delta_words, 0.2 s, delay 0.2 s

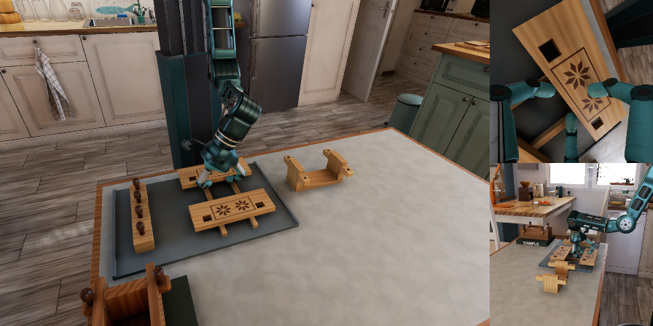R -71 503 644, -13 93 34, 65 -18 74, 51, tips 0 -34 139, 30 17 139, -30 17 139. Base. Camera 534, 1 57 82, 100 -2 0

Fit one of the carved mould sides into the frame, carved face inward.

R left 33 down 1 near 8 tipaway 0 open 1t500500500i500500500m500500500 B500500500
